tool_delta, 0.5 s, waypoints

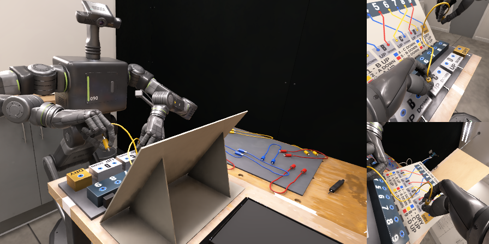R -184 259 546, 66 74 -15, 75 -64 13, 6, tips 16 33 125, 23 52 125, 7 57 127, -10 40 65, -21 39 59. L -133 365 741, -46 87 -17, -33 1 94, 8, tips 16 -35 124, 23 -56 125, 6 -59 124, -10 -43 56, -22 -42 51. Base. Camera 1292, 3 32 95, 100 -8 0

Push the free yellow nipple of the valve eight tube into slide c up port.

R502502503509508509494t499505499i500500500m500496498r500500500l500500500 L511499467500500500519t499508500i500487500m500491501r500502506l500502505 B500500500
